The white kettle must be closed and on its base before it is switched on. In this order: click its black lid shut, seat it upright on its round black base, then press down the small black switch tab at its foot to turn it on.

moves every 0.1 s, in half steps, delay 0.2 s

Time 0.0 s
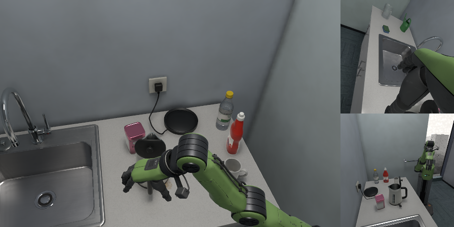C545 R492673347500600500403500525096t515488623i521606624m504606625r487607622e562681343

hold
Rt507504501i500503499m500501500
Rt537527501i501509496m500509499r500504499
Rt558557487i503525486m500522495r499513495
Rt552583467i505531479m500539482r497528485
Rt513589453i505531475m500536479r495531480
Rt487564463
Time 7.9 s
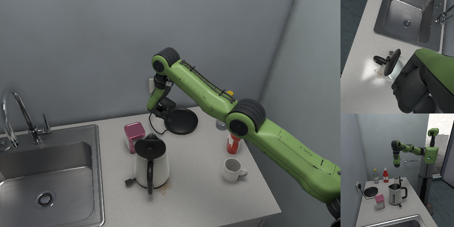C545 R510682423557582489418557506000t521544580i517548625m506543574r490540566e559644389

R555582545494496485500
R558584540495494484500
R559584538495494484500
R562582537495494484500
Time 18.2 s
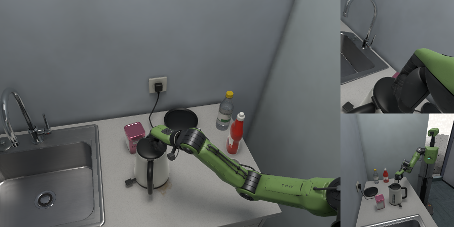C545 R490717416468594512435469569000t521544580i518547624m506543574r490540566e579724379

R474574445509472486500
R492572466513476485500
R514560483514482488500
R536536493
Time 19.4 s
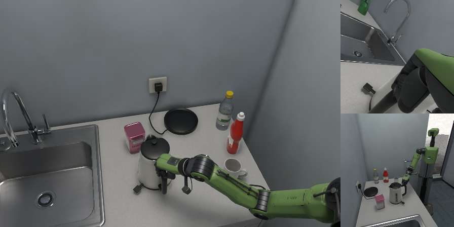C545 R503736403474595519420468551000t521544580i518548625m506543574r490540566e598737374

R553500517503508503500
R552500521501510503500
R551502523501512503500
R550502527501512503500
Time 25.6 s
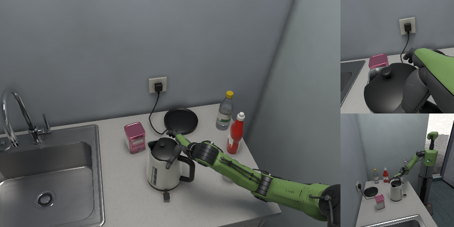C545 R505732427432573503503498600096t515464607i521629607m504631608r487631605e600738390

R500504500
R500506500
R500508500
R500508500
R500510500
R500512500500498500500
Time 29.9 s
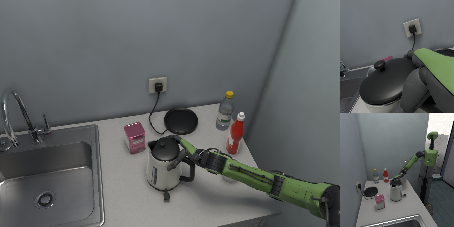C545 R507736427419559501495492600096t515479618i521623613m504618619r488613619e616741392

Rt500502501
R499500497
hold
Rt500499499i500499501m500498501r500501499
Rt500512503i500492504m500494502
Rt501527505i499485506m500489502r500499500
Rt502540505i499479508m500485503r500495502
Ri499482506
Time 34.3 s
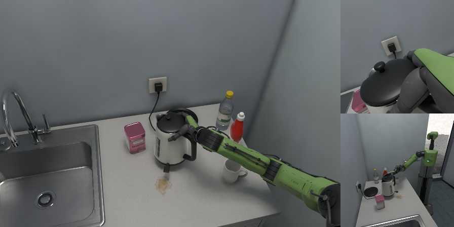C545 R514724456423560524525494597096t514487621i520617616m502616620r486612618e611728404

R523492571500514500500
R523492571500514500500t504537503r500499500
R523492571500512500500
R523492571500512500500
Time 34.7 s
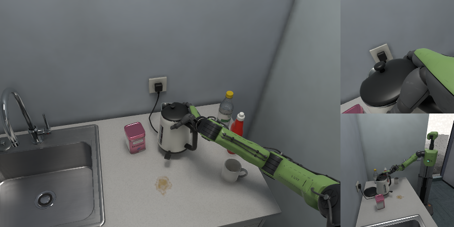C545 R518724472426560531534494594096t513487621i520617616m502616620r487612618e610723407

R523494571501510498500r500496501
R525494571501508498500
R525494571502508501500t506537503m501484503r501494502
R523494571
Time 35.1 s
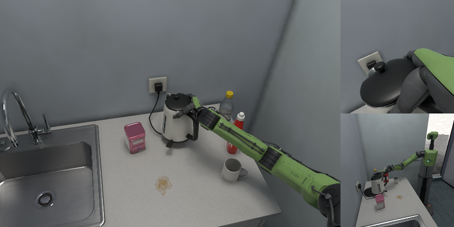C545 R522725488429560536541494591096t512487621i520617616m502616620r486612618e606719410

R521496564500504500500
R521496557500504500500r500497501
R518494542
R514494528
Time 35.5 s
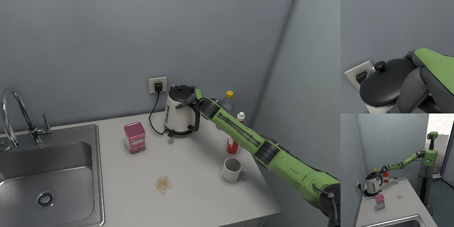C545 R525725501430560539544494589096t514487621i520617616m502616620r487611618e603714411

hold
R504492499
hold
hold
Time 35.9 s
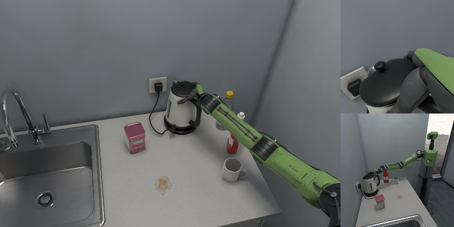C545 R528726509430559540545494589096t513487621i520617616m502616620r486612618e599710412

hold
hold
R502494494
R504496495i501487505r501496502
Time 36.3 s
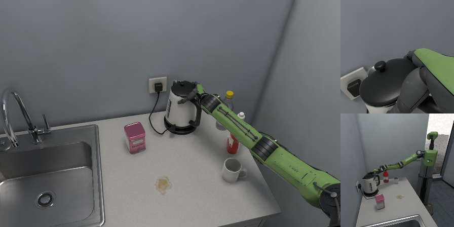C545 R528726509430559540545494589096t514487621i520617616m503616620r486612618e599710412

R501500496
R501504496
R501504496r500501499
R501502496500498500500
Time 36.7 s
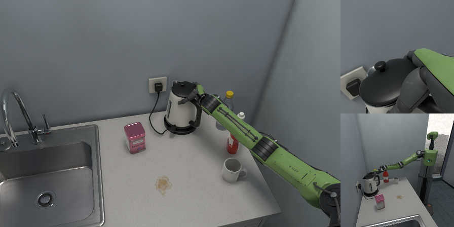C545 R528728509430559540545494589096t514487621i520617616m503616620r487612619e599711412

R501500496r500499500
R500502494t506536503r500493502
R502504494r501495502
R502504494
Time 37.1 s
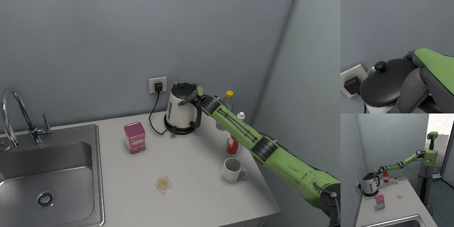C545 R528729509430559539545494589096t513487621i520617616m503616620r487613618e599711412

R502502494500498500500
R499502496m501484503r501499500
R499504496r500501500
R502506494
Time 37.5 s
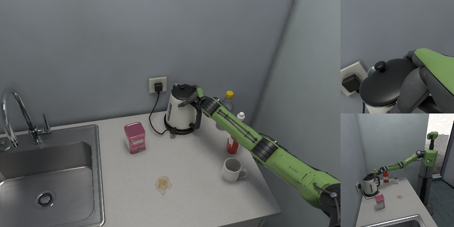C545 R528732509429559539544494590096t514487621i520617616m503615620r487611618e600712411

R501510496i500488504r500498501
R503494499r500499500
R500492500r500501499
hold
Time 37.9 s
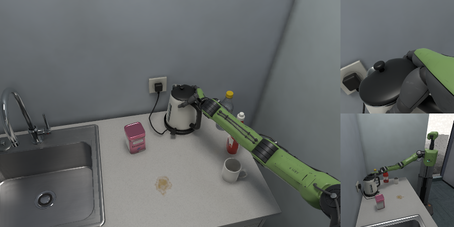C545 R528732508429559539543493590096t516487622i522617616m504616620r487612618e600712411

Rr501497501
Rm500483503r501495502
hold
R497500497t503527504i500491504m500487503r500498501
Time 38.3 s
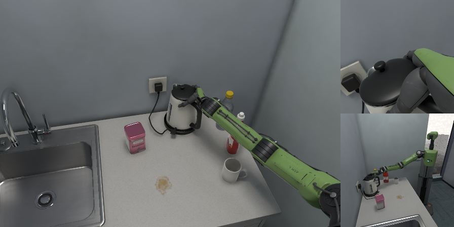C545 R529732509430560539544493590096t514487622i521617616m503616620r487612618e600712411

R496500499t501509502i500497501m500496501r500499500
Rt500499499i500501499m500501499r500501499
Rt500498499i500502498m500502498r500503498
Rt501497498i500504497m500503497r500504497
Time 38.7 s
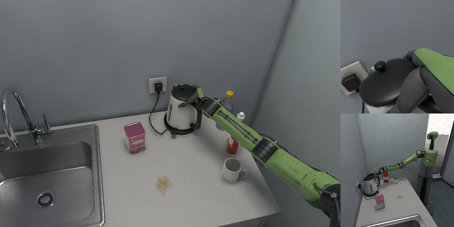C545 R528732509430559539544493590096t513486621i520617615m503616620r487612618e600712411

Rt501497499i500505497m500504497r500505497
Rt502488494i500508495m501511492r500509493
Rt501484490i500507495m501509493r500510493
Rt500488492i501506496r500510493
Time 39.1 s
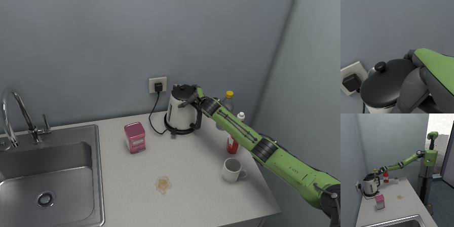C545 R528732509429559539544494590096t514483619i520621613m503619617r487616615e599711411

Rt499494493
Rt500498497i500500501
hold
hold
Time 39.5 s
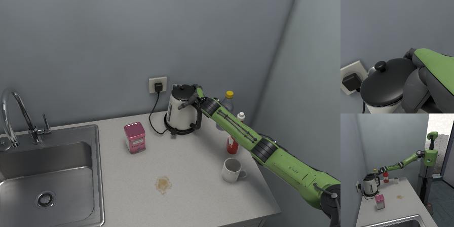C545 R528732509429559539544494590096t514467609i521629608m504628610r487628607e599711411

hold
hold
R500500500
R499500502
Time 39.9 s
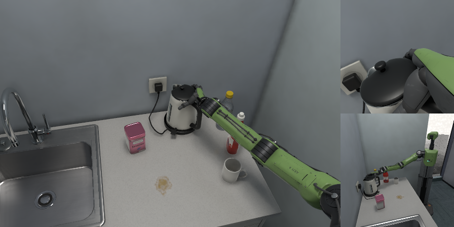C545 R528732509429560539544494590096t515466609i521628609m504628610r487628607e599711411

hold
hold
hold
R511484493501504498500t500497498i500502498m500502498r500503497
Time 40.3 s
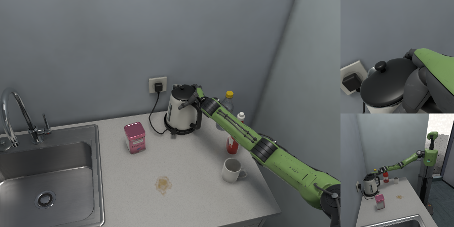C545 R528732509429559538544494590096t515466609i521628609m504628610r487628607e598711411

R521468486503508499500
R526454483502510501500t500498498
R526450483500512500500
R523448482500512500500
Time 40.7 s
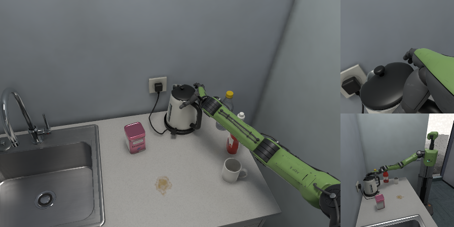C545 R531727507431559542548493588096t515464607i521629607m504630608r487631604e604713412

R520452483500512500500
R512470489
R506488496
hold
